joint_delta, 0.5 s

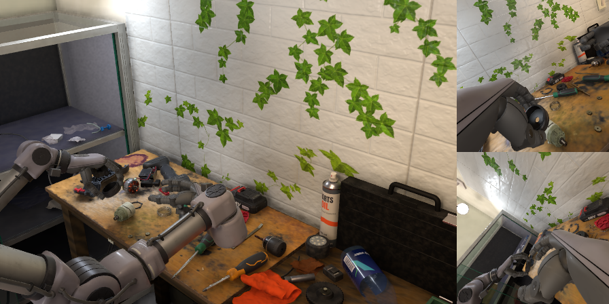R joints 39 4 64 88 -86 19, 597 -48 880, -49 87 0, 87 48 -13, 62, tips 15 10 125, 24 87 126, 5 86 125, -11 40 65, -27 38 59. L joints 13 -2 107 18 -63 -7, 598 188 803, 33 -27 -90, -91 15 -38, 45, tips 15 -16 124, 23 -76 125, 5 -76 125, -12 -42 56, -28 -39 51. Torso joints 328. Base. Camera -5 -890 1462, 64 64 -43, 70 -71 -3

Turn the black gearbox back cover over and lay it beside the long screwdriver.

R499500501500500500502t500497500i500499499m500501500r500500501l500500501 L436505532733654355485t502474494i499514497m500514496r500501500l500500500 B500500500
